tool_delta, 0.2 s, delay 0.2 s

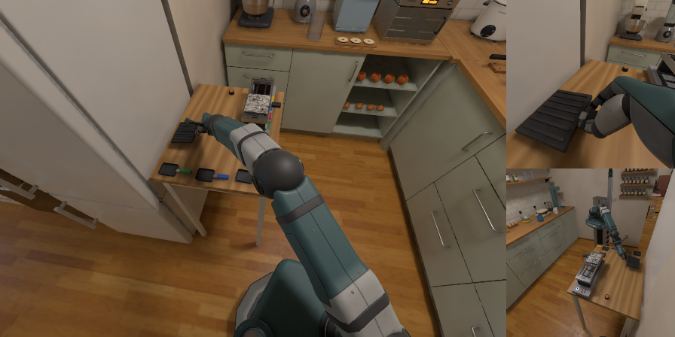R -236 634 623, -59 80 8, 13 -1 99, 7, tips 15 31 124, 15 61 125, 6 45 63. Base. Head 33 56. Camera 698, 0 83 56, 100 0 0

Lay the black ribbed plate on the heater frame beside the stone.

R511439404500500500493t505529488i506472487m500500501 B500500500
